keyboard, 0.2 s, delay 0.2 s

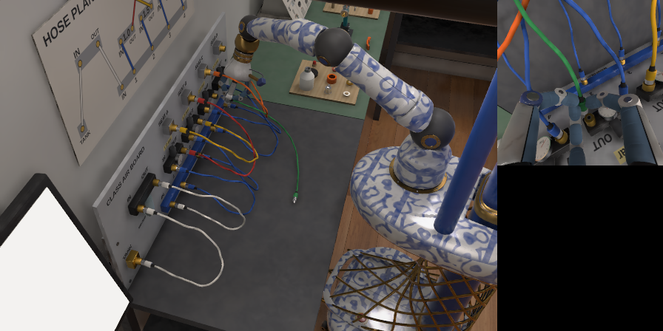R -73 1057 1291, -28 94 -21, -88 -34 -32, 7, tips 0 -11 131, 7 12 132, -9 -4 130. Base. Camera 2029, -1 72 69, 100 1 0

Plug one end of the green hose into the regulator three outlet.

> a3 r1 w1 i1 q4 x7
